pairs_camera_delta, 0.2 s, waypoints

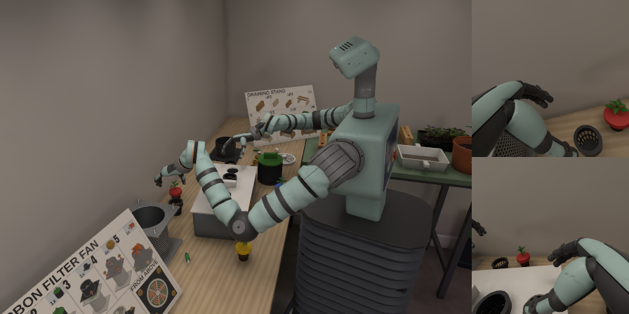R -16 -12 1409, -39 88 -28, -86 -24 44, 67, tips 13 0 104, 18 79 105, 3 79 105. L -232 93 1246, -2 64 76, 100 -4 6, 72, tips 12 3 104, 20 -81 105, 6 -81 105. Base. Camera 829, -1 -88 -47

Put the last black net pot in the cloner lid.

R: position x=+8 y=-25 z=+47 rotation rx=-0.1 ry=+1.6 rz=+0.2 grip=+1 thumb thumb_x=+0 thumb_y=+0 thumb_z=+0 index index_x=+0 index_y=+0 index_z=+0 middle middle_x=+0 middle_y=+0 middle_z=+0 | L: position x=-2 y=+21 z=+24 rotation rx=-3.0 ry=+2.8 rz=+1.2 thumb thumb_x=+0 thumb_y=+0 thumb_z=+0 index index_x=+0 index_y=+0 index_z=+0 middle middle_x=+0 middle_y=+0 middle_z=+0 | base forward=+0 left=+0 turn_left=+0.0
